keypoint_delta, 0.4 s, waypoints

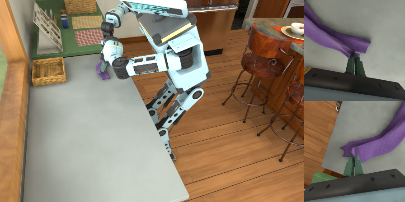R -273 882 1549, 0 100 0, -51 0 -86, 5. L -288 881 1327, -32 94 -14, 40 0 -92, 4. Base. Camera 1741, 4 65 76, 100 -5 0

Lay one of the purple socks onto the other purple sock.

R515526499501501504497501496 L513526499503500495499500504 B500500500
